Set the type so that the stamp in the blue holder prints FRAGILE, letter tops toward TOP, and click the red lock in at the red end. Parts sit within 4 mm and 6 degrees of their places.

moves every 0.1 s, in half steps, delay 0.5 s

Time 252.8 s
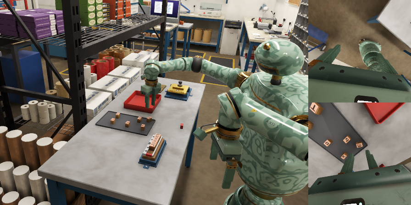C526 R501657555500600499569500572036e565603590 L555623391499600500492500600110e607578342

R502508500
hold
hold
R500510498
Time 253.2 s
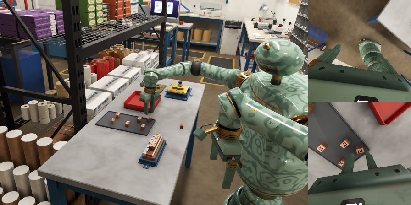C526 R500668556500600498569501572033e564608590 L555623391499600500492500600110e607578342

R500524498502498500500
R500530500
R500526500
R502516500
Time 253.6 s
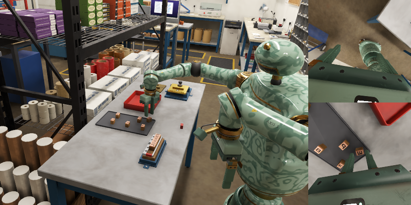C526 R500670556500600498569501572033e565608590 L555623391499600500492500600110e607578342

R502506500500500500467
hold
R500500500
hold
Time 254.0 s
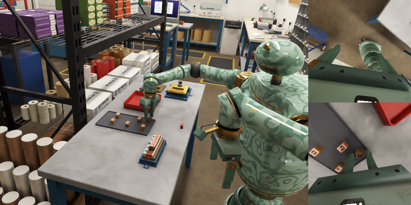C526 R500675556500600499569501573033e564610589 L555623391499600500492500600110e607578342

R500498500
R500486500
R500470498500498500500
R502450490500492500500
R504436476500484500500
R504436448500466500500
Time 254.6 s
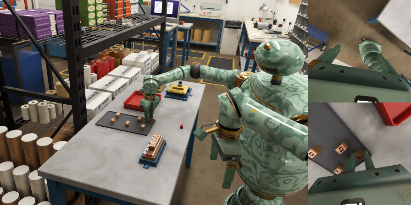C526 R500676556500600499569501573025e564611589 L555623391499600500492500600110e607578342

R504448424500446500500
R504470408500434500500
R507490400500430500500
R508498396500428500500
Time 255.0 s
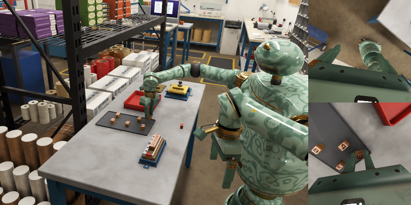C526 R500670555500600499567501574025e564609589 L555623391499600500492500600110e607578342

R506500398498430500500
R505500400498430500500
R507500400500428500500
R507498400500430502500
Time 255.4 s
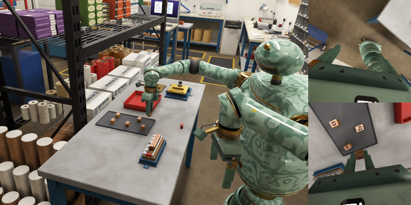C526 R501659537500600499529501596025e557603581 L555623391499600500492500600110e607578342

R506498398498430502500
R506498398498428500500
R505498400498428500500
R507498402498432502500
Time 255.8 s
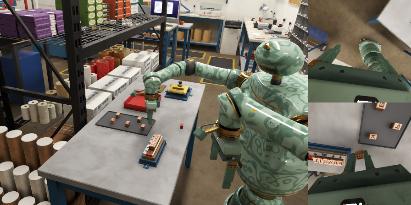C526 R502660515500600500475500597025e548601568 L555623391499600500492500600110e607578342

R506498408500436502500
R505502426500446500500
R504506446498460500500
R502516472498480502500
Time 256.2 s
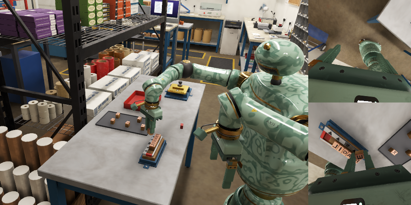C526 R503659493500600499429501570025e542599551 L555623391499600500492500600110e607578342

R501522492
R502516500500500500500
hold
hold
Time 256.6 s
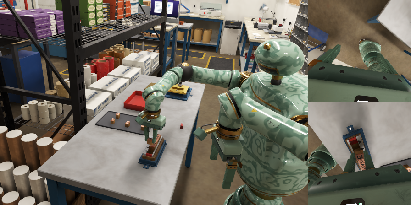C526 R504660474500600499405500533025e540599537 L555623391499600500492500600110e607578342

R500498502
hold
R504502503
R505506505
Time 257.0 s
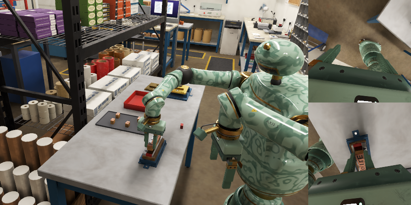C526 R505663472500600499404500527025e540601536 L555623391499600500492500600110e607578342

R505508507
R505508505
R504510501
R502510500
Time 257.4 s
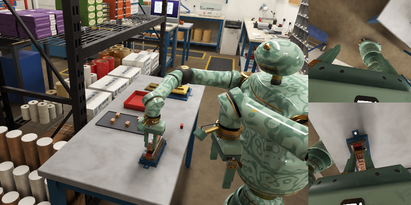C526 R505664472500600499404500528025e540601536 L555623391499600500492500600110e607578342

R500510502
R501508504
R501504504
R501502504
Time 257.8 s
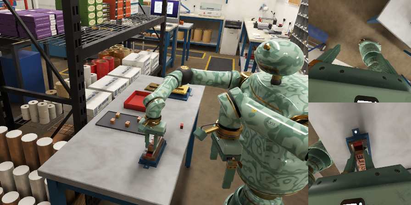C526 R506666473500600499404500527025e540602537 L555623391499600500492500600110e607578342

R502500502
hold
hold
R502498500500502500510
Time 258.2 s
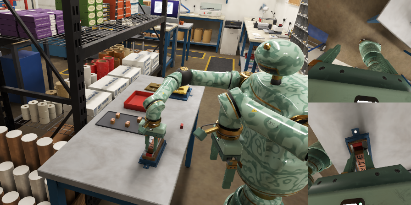C526 R506668474500600499404500527025e540603537 L555623391499600500492500600110e607578342

R502498500500502500509
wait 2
R500494500
R500480500
R505472507500504500500
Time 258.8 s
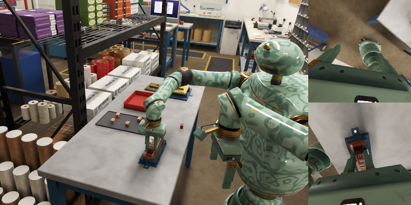C526 R506668474500600499404500528025e540603538 L555623391499600500492500600110e607578342

R514474526500514500500
R529482549500526500500
R541492573500540500500
R553498591500552500500
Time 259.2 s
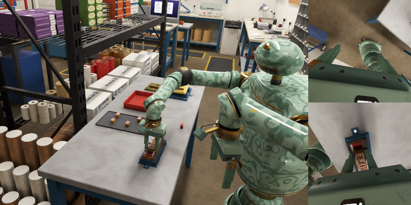C526 R506667474500600499404500528034e540602538 L555623391499600500492500600110e607578342

R557500600500556498500
R557500602500558498500
R557500602500558498500
R557500600500558498500
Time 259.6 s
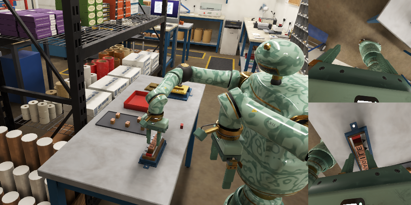C526 R509662479499600499408500538034e541600545 L555623391499600500492500600110e607578342

R557500600500556498500
R559498602501558496500
R559498602501558496500
R556508596500556498500
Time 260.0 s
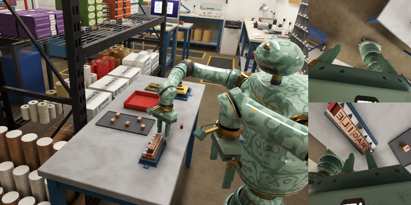C526 R522662503499600499434500575034e551602573 L555623391499600500492500600110e607578342

R551526587500550498500
R541538573500542498500
R532536555500530498500
R523530538502520498500
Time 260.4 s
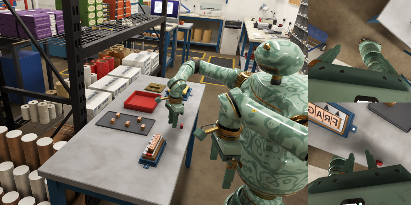C526 R534662524499600498472501596034e568604593 L555623391499600500492500600110e607578342

R510520516
R501514504
R500506500500500500500
hold
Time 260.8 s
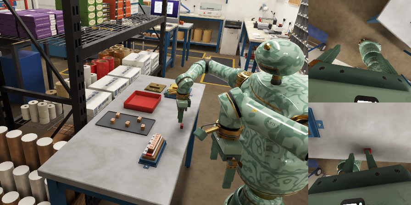C526 R543667540499600498504502600034e582606602 L555623391499600500492500600110e607578342

hold
hold
R500510500500502500500
R500520500500504500500
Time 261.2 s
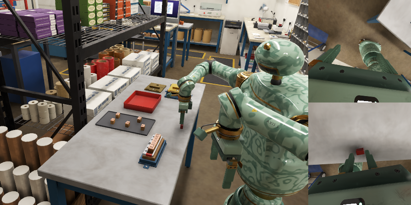C526 R546672545500600499513501599034e587608605 L555623391499600500492500600110e607578342

R502524502
R502520500
R502514500
R500506500500500502466
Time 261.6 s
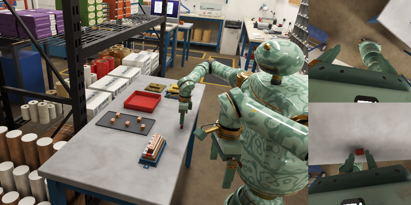C526 R546672545500600498513502599034e587608605 L555623391499600500492500600110e607578342

hold
R500500500500500500500
hold
R500496500
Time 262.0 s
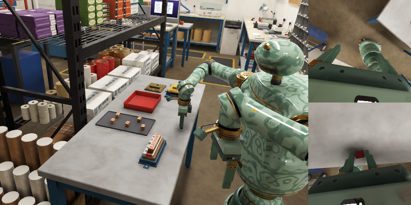C526 R546677545500600498515501599034e587610604 L555623391499600500492500600110e607578342

R500486500
R500470498
R496450489500494500500
R488436476500486500500
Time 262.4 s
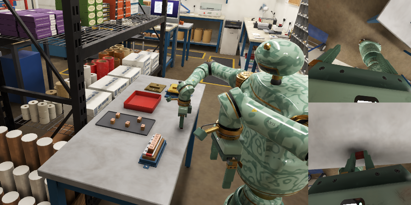C526 R546678545500600498515502599025e587610604 L555623391499600500492500600110e607578342

R471432449500474500500
R457440423500460500500e413472448
R448464403502448500500e397474432
R444486392500444500500e397482417
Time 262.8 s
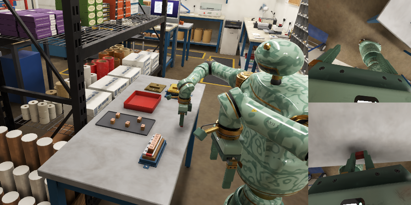C526 R545672544499600498513502599025e587608604 L555623391499600500492500600110e607578342

R442498392500444500500
R440500392500442502500
R442502390498440502500
R442502388498440502500
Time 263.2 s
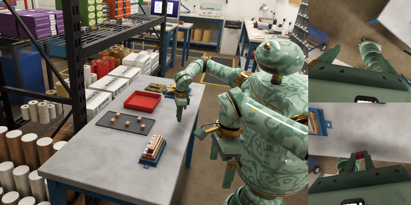C526 R537660529500600499484501599025e569603594 L555623391499600500492500600110e607578342

R440502390497442504500
R440500392497442504500
R441500394498444502500
R447502399500446502500
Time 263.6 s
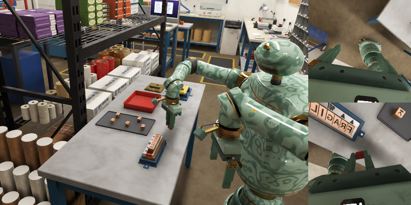C526 R524659505501600500444501583025e551600572 L555623391499600500492500600110e607578342

R456508418499456504500
R468514443497468504500
R482522473498484502500
R493526493
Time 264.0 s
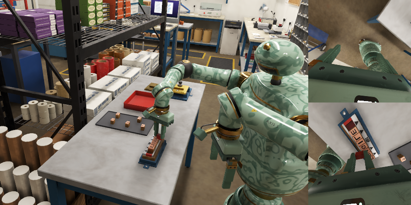C526 R513659484501600499417501555025e543599554 L555623391499600500492500600110e607578342

R500518502
R502506502
hold
hold
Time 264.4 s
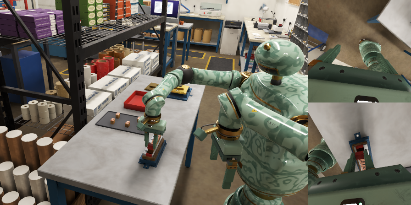C526 R505661468500600499404500529025e540599533 L555623391499600500492500600110e607578342

R502502502
R503504507
R503504507
R501506504
R502510500
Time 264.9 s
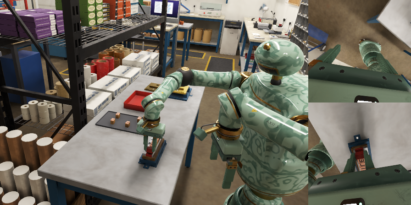C526 R504664468500600499404500528025e540601531 L555623391499600500492500600110e607578342

R500510498
R500510498
R500510500
R500510500
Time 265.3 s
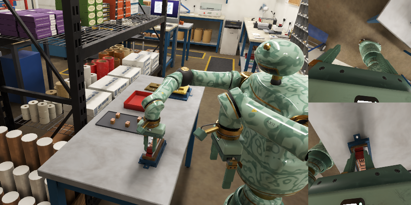C526 R504665469500600499404500528025e540602532 L555623391499600500492500600110e607578342

R502498500
hold
R500500500
hold
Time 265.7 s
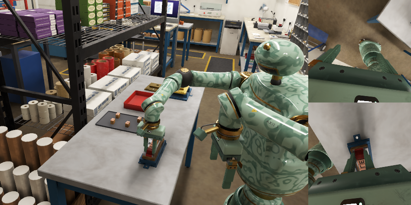C526 R504668469500600499404500528025e540604532 L555623391499600500492500600110e607578342

hold
hold
R500506500
R500512500
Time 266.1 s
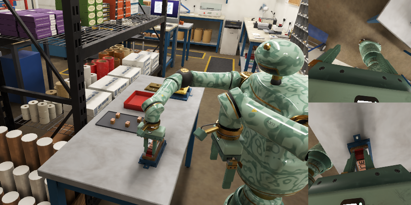C526 R504668469500600499404500528025e540603532 L555623391499600500492500600110e607578342

R502516500
R502522500
R500526500
R500526500
R500528500
hold
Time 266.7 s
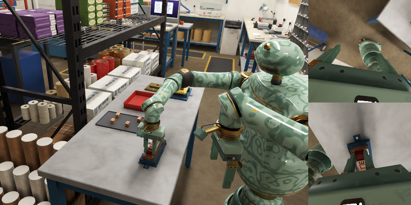C526 R504668469499600499404500528025e540604532 L555623391499600500492500600110e607578342

hold
R502516500
R502506500
R500500500
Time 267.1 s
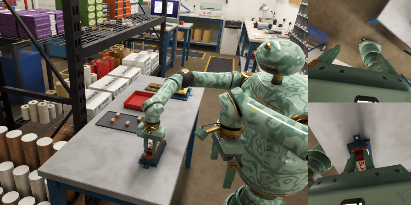C526 R504668469499600499404500529025e540604531 L555623391499600500492500600110e607578342

R500496500
hold
hold
hold
R502498500500498500500
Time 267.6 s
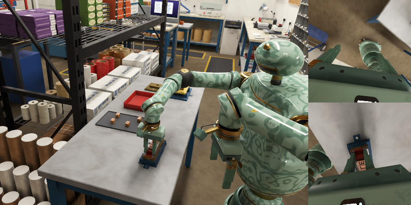C526 R504668469500600499404500528025e540604532 L555623391499600500492500600110e607578342

R502500500500498500511
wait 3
R500498500
R500484500
R502468502
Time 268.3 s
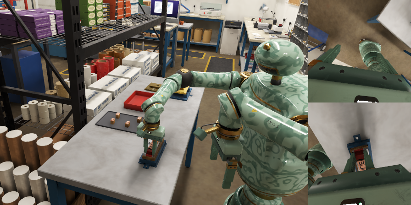C526 R504668469500600498404500528036e540604532 L555623391499600500492500600110e607578342

R503456507
R506448513500500500524
R508434528
R510424538
R510424540
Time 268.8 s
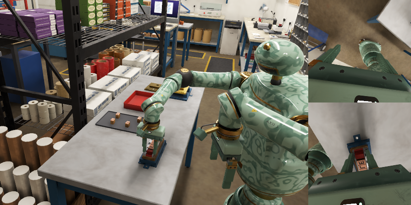C526 R504666469500600499404500528036e540601532 L555623391499600500492500600110e607578342

R511432536
R508450528
R505466519
R503484509
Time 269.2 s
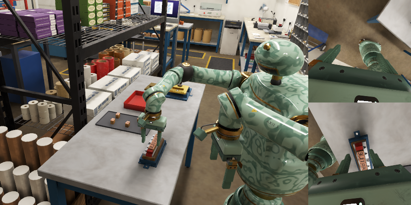C526 R505655472499600498404500527060e540596536 L555623391499600500492500600110e607578342

R502494502
hold
hold
hold
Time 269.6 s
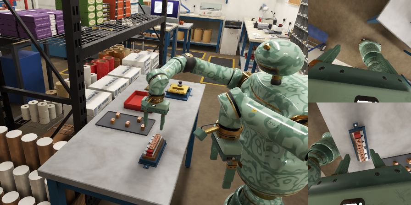C526 R507641479499600498404500527060e543587543 L555623391499600500492500600110e607578342

hold
hold
hold
hold
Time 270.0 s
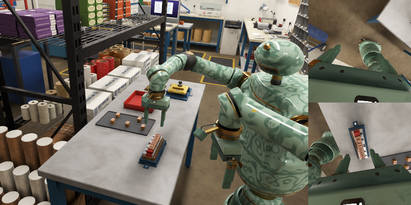C526 R507639480500600499404500527060e543585544 L555623391499600500492500600110e607578342

hold
hold
hold
hold
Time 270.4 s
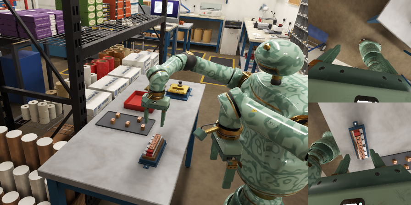C526 R507639480500600499404500527060e543585544 L555623391499600500492500600110e607578342

hold
hold
hold
hold
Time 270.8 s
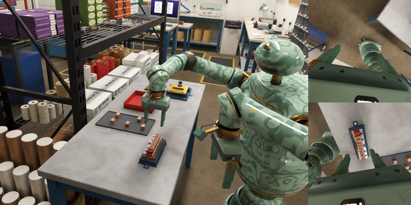C526 R507639480500600499404500527060e543585544 L555623391499600500492500600110e607578342

done
